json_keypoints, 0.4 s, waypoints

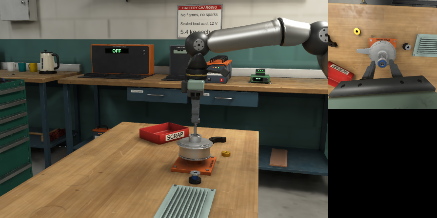R 600 72 162, 1 0 -100, -13 99 0, 40. Camera 418 1104 406, 26 -94 -21, -96 -27 0
{"arm": {"points": [598.9, 72.0, 282.4, 604.0, 42.0, 162.5, 596.4, 101.9, 162.3]}}

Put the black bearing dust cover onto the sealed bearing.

{"arm": {"points": [600.0, 72.4, 290.8, 604.1, 41.9, 170.9, 596.5, 101.8, 170.7]}}
